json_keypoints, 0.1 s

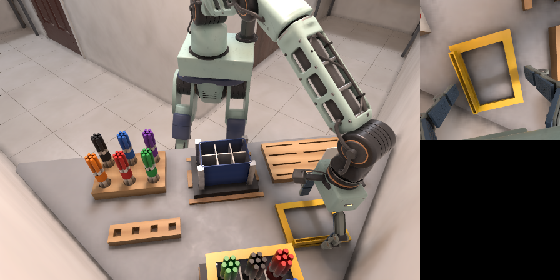R 571 344 33, 0 0 -100, -97 -25 0, 130. Base. Camera 887 119 625, -68 -9 -73, -13 99 0
{"arm": {"points": [570.8, 344.8, 153.1, 643.7, 363.1, 33.1, 498.0, 325.8, 33.1]}, "base": [0.0, 0.0, 0.000]}

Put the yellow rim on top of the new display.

{"arm": {"points": [570.8, 344.8, 148.6, 643.7, 363.1, 28.6, 498.0, 325.8, 28.5]}, "base": [-0.1, 0.0, 0.000]}
